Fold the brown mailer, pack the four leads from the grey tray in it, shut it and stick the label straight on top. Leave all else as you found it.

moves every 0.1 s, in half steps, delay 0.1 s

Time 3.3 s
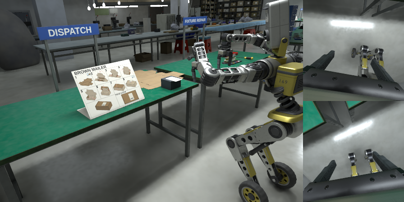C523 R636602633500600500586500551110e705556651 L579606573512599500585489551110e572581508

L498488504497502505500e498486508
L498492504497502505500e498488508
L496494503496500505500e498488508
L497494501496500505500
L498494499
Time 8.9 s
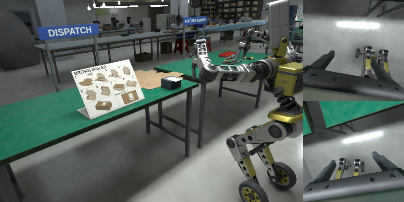C523 R682596671476597499573519565110e761569660 L578602574505600495586498550110e572577511

R508500497
R503500499
hold
hold
hold
R500494500e497492501 L500492500e502490496
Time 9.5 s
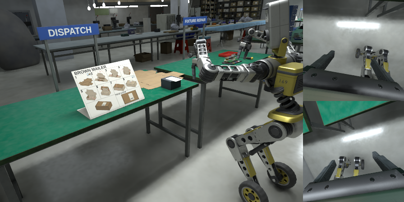C523 R683596670477597497574520564110e761570660 L578602574505600495586498550110e572577511

R500480500e497480501 L500480500e502478496
R500466500e497466501 L500468500e501466498
R500456500e497456501 L500458500e500458500
R500448500e497450501 L500448500e499452502
R500444500e496448500 L500442500e499450502
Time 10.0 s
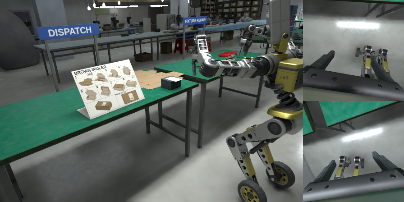C523 R683587670477597497574520564110e761563660 L578594574505600495586498550110e572570511

R500450500e497452501 L500450500e500454500
R500454500e498454499 L500454500e501456498
R500462500e498460499 L500460500e501460498
R500466500e497464501 L500464500e500466500
R500464500e499464502 L500464500e500466500
